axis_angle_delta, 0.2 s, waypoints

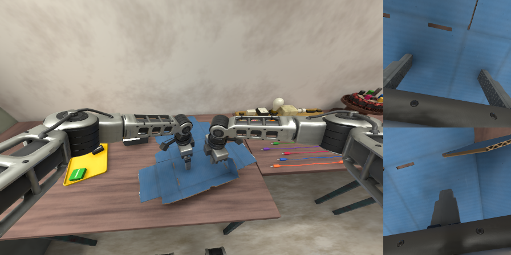R 417 -126 40, 0 0 -100, -98 -22 0, 0. L 466 -2 15, 0 0 -100, 97 22 0, 109. Base. Camera 119 -6 536, 72 -6 -69, -9 -100 0

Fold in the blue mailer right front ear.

right position: 0.2 0.0 -0.2; rotation: 0.26 0.97 -0.02 0.2; gripper: 0.0
left position: -0.6 0.0 -2.1; rotation: 0.58 0.26 -0.77 0.4; gripper: 11.0
base: 0.0 0.0 0.0
